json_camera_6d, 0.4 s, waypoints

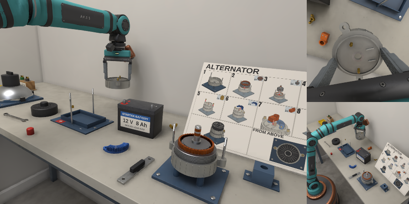R -165 -116 882, -5 96 29, -100 -4 -4, 96. Base. Camera 318, 5 -96 -29
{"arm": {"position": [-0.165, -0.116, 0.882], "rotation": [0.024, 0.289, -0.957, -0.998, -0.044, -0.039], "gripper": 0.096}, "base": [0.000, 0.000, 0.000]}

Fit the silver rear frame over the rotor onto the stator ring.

{"arm": {"position": [-0.085, -0.103, 0.749], "rotation": [0.313, 0.288, -0.905, -0.948, 0.037, -0.316], "gripper": 0.086}, "base": [0.000, 0.000, 0.000]}
